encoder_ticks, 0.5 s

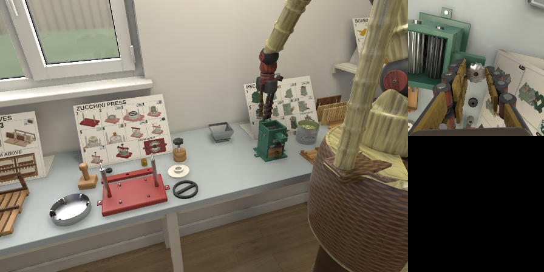R joints -11 26 32 89 0 32 -99, 597 112 175, 1 0 -100, 94 34 0, 28. Torso joints 415. Base. Camera -458 631 690, 86 -18 -48, -22 -98 -4
1921,2346,2410,3062,2046,2415,926,28,415,0,0,2048

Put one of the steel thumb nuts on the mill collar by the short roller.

1921,2347,2411,3063,2046,2411,927,16,415,0,0,2048
